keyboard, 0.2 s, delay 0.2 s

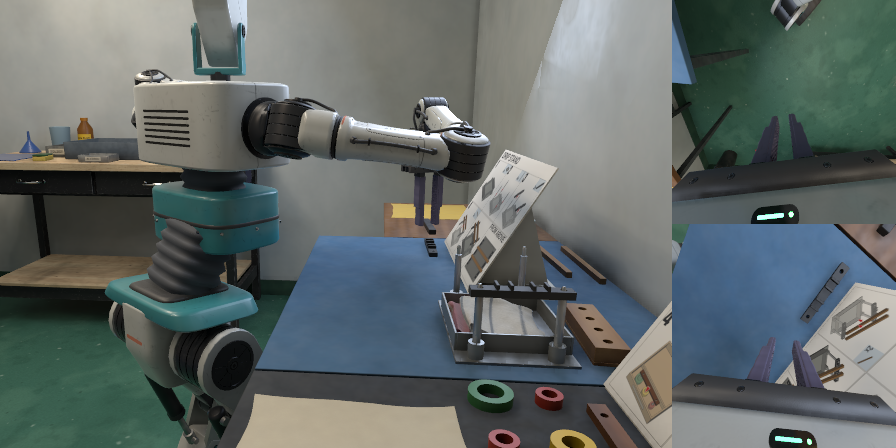R 222 271 1218, -1 100 -1, 93 1 36, 32. L -277 250 1513, -5 97 24, -98 -1 -17, 19. Base. Camera 1180, 0 23 97, 100 0 0

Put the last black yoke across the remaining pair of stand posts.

R> d11 f19 w40 e8
